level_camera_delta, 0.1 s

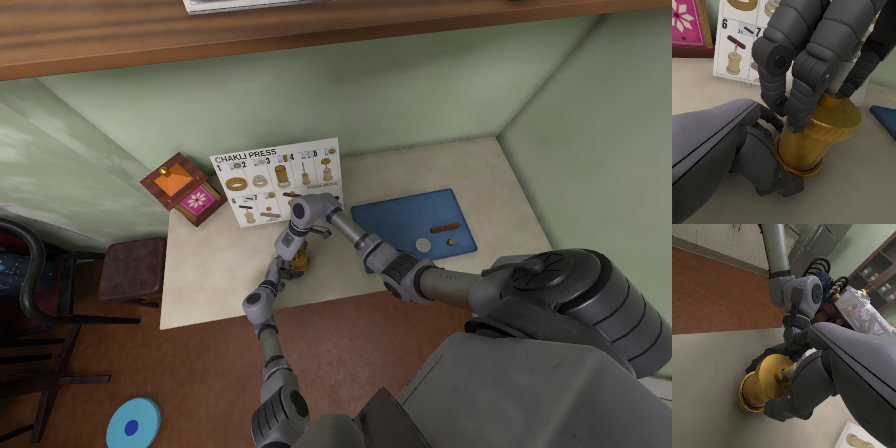R -136 809 197, 1 100 0, -66 1 -75, 64, tips 14 7 124, 24 87 125, 5 86 125, -11 40 61, -27 38 55. L -151 902 189, 65 70 30, 49 -8 -87, 42, tips 15 -8 124, 24 -85 126, 5 -45 63, -12 -43 56, -28 -40 51. Base. Camera 913, 0 93 36, 100 0 0

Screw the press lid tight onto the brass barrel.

R500501499500556501486t502504500i500496500m500497500r500501498l500501498 L500500500500500500485t504469495i497530494m500500500r500500499l500500500 B500500500
